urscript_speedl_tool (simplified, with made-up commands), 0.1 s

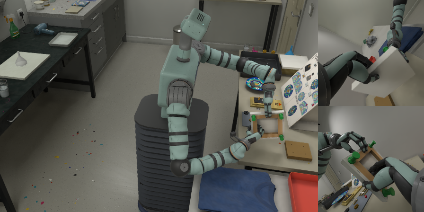R 482 1022 1257, 21 0 98, 95 -26 -20, 24, tips 12 21 104, 17 57 105, 3 57 105. L 534 943 1258, 15 96 -22, 22 19 96, 14, tips 13 -25 104, 18 -51 105, 4 -52 105. Base. Camera 2005, 0 58 82, 100 0 0

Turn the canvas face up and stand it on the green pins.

right: speedl(in_tool([0.000, 0.000, 0.000, 0.00, 0.00, 0.00]), a=5)
right: rq_move(228)
right: set_thumb([-0.002, -0.052, 0.020])
right: set_index([0.002, 0.039, 0.011])
right: set_middle([-0.005, 0.027, 0.006])
left: speedl(in_tool([0.000, 0.000, 0.000, 0.00, 0.00, 0.00]), a=5)
left: rq_move(255)
left: set_thumb([0.000, 0.013, 0.008])
left: set_index([0.000, 0.000, 0.000])
left: set_middle([0.000, 0.000, 0.000])
set_base([0.000, 0.000, 0.00])
